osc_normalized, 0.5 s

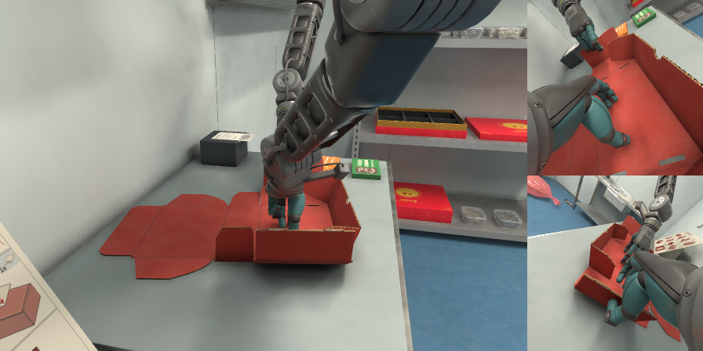R 48 -186 914, 0 10 -99, 0 99 10, 24, tips 16 17 106, 17 69 107, 6 44 74, -10 40 66. L 72 31 874, 0 0 -100, -10 100 0, 69, tips 16 -2 124, 24 -90 125, 6 -83 124, -10 -40 65. Base. Camera 106 733 1254, 2 -94 -35, -100 -2 0

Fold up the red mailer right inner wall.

[0.006, -0.035, 0.008, -0.024, -0.001, -0.002, 0.60, 0.000, 0.000, 0.000, 0.006, -0.047, 0.001, 0.000, 0.000, 0.000, 0.000, 0.000, 0.000, 0.000, 0.000, 0.000, 0.000, 0.000, 0.000, -0.11, 0.000, 0.000, 0.000, 0.000, 0.000, 0.000, 0.000, 0.000, 0.000, 0.000, 0.000, 0.000, 0.000, 0.000, 0.000]
